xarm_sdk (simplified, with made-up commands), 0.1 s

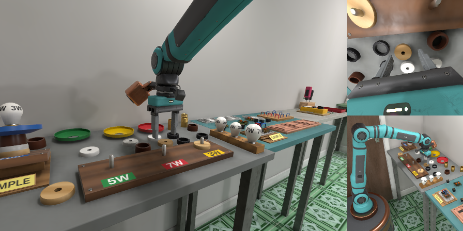R 712 -20 802, 0 0 -100, -20 98 0, 67. Camera 226 237 978, 84 -50 -21, -50 -87 5
arm.set_servo_cartesian([711.8, -19.7, 802.4, -179.8, -0.2, -168.2])
arm.set_gripper_position(514)

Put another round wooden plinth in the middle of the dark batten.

arm.set_servo_cartesian([715.5, -25.1, 802.0, -179.8, -0.2, -158.7])
